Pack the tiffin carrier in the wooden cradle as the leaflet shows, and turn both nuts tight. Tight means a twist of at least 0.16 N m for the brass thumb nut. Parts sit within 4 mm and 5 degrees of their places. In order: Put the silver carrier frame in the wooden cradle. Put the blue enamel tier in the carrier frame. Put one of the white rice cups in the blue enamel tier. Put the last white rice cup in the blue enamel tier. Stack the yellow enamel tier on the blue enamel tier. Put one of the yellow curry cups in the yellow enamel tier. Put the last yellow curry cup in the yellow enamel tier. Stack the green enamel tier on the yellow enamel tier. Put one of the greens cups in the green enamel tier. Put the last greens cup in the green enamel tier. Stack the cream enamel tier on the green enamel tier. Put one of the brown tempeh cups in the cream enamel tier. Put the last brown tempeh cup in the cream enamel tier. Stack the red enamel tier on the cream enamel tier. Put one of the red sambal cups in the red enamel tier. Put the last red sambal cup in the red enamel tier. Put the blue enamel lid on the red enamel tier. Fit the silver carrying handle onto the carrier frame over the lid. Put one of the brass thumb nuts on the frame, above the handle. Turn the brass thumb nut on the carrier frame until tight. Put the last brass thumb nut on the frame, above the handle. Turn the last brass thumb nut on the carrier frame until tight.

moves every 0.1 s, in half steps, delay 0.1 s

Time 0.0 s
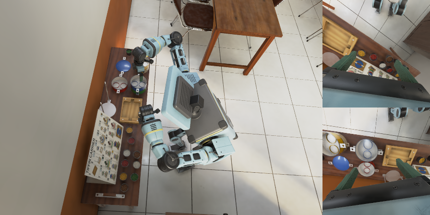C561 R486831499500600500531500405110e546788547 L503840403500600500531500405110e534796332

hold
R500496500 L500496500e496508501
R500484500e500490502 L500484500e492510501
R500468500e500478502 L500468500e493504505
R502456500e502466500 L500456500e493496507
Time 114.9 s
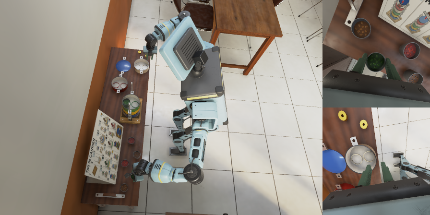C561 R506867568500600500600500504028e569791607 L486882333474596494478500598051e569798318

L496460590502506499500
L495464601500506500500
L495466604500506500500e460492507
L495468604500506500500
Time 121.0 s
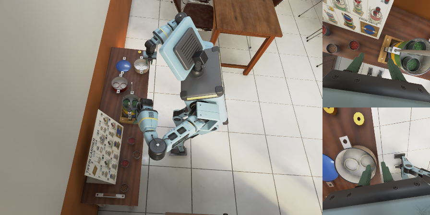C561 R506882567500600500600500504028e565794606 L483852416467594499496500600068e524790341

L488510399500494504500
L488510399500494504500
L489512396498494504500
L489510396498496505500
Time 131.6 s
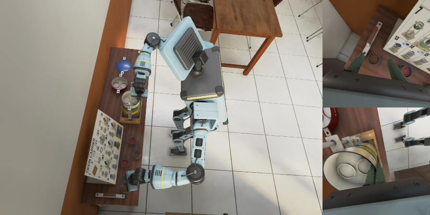C561 R490854456500600499600500493004e507779529 L471867313454588490479500598068e571796317

R500504500
hold
hold
hold
R500506500500500500520
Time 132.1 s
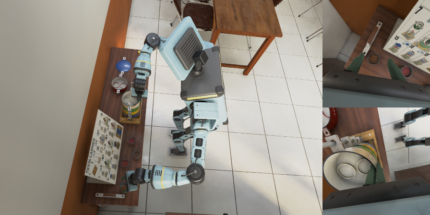C561 R490854456500600499600500493005e507779529 L471867313454588490479500598068e571796317

hold
R500502500
hold
R500480500 L500510500
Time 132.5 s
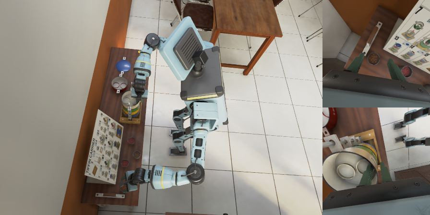C561 R490855456500600499600500493024e506779529 L471867313454588490479500598068e571796317

R500448500 L500528500
R498432505e509460508 L500546500
R499440514 L502558499
R498460538 L501554497
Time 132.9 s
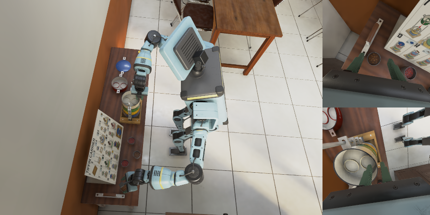C561 R489843458500600499600500493024e508772532 L471876313454588490479500598068e568798318

R496478569502498499500 L500542500
R494496591e516492581 L498522501
R494512595e518498584
R496522594500500500504e521510582
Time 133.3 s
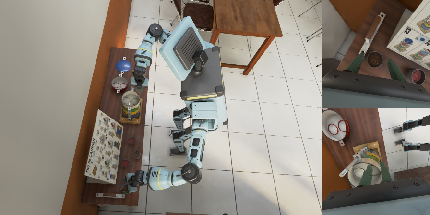C561 R488841475500600499600500494024e511771548 L471882313454588490479500598068e566799318

R496526594e525514580
R493526594 L500500500
R493526594502498499500
R495528593
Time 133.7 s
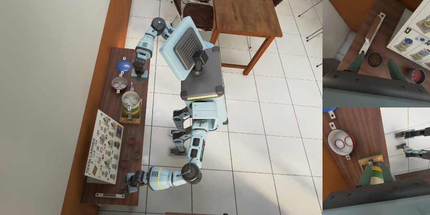C561 R487847496500600499600500494028e518775565 L471882313454588490479500598068e566799318

R495526593e538516568
R493526594e541516564
R493526594e544518562
R495530588500498500500e542520554
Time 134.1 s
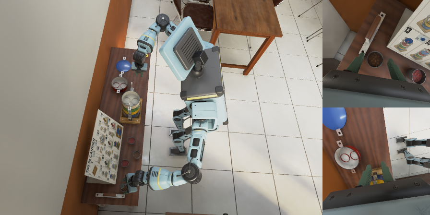C561 R486853517500600500600500494028e526779580 L471882313454588490479500598068e566799318

R494532579e540516546
R497538559
R497532531
R498526513
